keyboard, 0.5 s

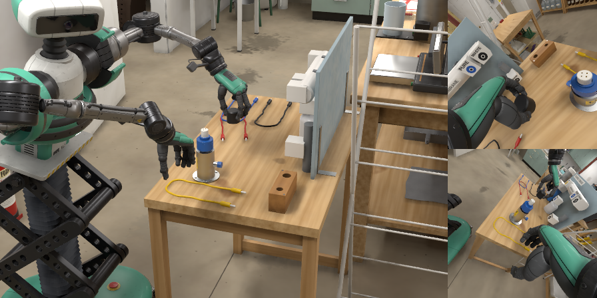R -151 842 1504, 0 100 -1, 44 1 90, 59, tips 15 10 124, 21 84 125, 4 84 125, -12 85 122, -27 84 111. L 13 837 1840, 1 100 0, -85 1 52, 33, tips 15 -24 124, 25 -71 125, 6 -72 125, -10 -42 56, -22 -42 51. Base. Camera 1760, -1 46 89, 100 2 0

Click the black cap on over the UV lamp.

R> x1 L> a63 r41 s81 e13 x15
